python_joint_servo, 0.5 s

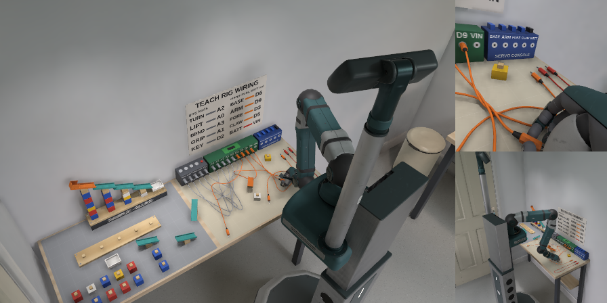R joints 28 81 122 -68 41, 423 -156 -4, 41 23 -88, 50 -87 1, 0, tips 18 36 105, 19 57 107, 6 44 70. Torso joints 796. Base. Camera -348 838 1449, 53 -45 -71, -63 -77 1
arm.servo_j([0.490, 1.420, 2.121, -1.195, 0.723])
arm.gripper.move(0.000)
arm.move_thumb(0.018, 0.036, 0.105)
arm.move_index(0.019, 0.057, 0.107)
arm.move_middle(0.006, 0.044, 0.070)
torso.move(0.796)
base.move(0.000, 0.000, 0.000)

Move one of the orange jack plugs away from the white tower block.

arm.servo_j([0.498, 1.363, 2.197, -1.203, 0.699])
arm.move_thumb(0.018, 0.043, 0.102)
arm.move_index(0.020, 0.047, 0.103)
arm.move_middle(0.006, 0.044, 0.064)
